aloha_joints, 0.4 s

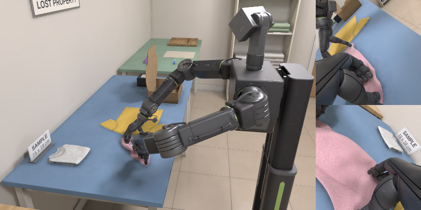R joints 82 34 -121 76 78 -16 17, 600 -148 12, 2 1 -100, 79 62 2, 81, tips 13 -10 103, 18 85 106, 3 88 105, -11 87 103, -23 85 87. L joints 76 29 -111 84 108 -27 -42, 499 30 15, 0 -3 -100, -16 99 -3, 29, tips 12 -19 104, 17 -60 105, 3 -60 106, -11 -60 102, -23 -62 92. Torso joints 753. Base. Camera 247 1091 821, 16 -89 -42, -98 -17 -1
[1.325, 0.513, -1.941, 1.469, 1.879, -0.476, -0.737, 0.36, 0.012, -0.019, 0.104, 0.017, -0.060, 0.105, 0.003, -0.060, 0.106, -0.011, -0.060, 0.102, -0.023, -0.062, 0.092, 1.423, 0.590, -2.110, 1.324, 1.359, -0.276, 0.302, 1.00, 0.013, -0.010, 0.103, 0.018, 0.085, 0.106, 0.003, 0.088, 0.105, -0.011, 0.087, 0.103, -0.023, 0.085, 0.087, 0.753, 0.000, 0.000, 0.000]

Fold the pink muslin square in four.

[1.324, 0.512, -1.939, 1.466, 1.881, -0.478, -0.740, 0.35, 0.012, -0.019, 0.104, 0.017, -0.060, 0.105, 0.003, -0.060, 0.106, -0.011, -0.060, 0.102, -0.023, -0.062, 0.092, 1.418, 0.590, -2.110, 1.322, 1.360, -0.274, 0.299, 0.95, 0.013, -0.003, 0.104, 0.018, 0.087, 0.106, 0.003, 0.087, 0.105, -0.011, 0.087, 0.103, -0.023, 0.086, 0.087, 0.753, 0.000, 0.000, 0.000]
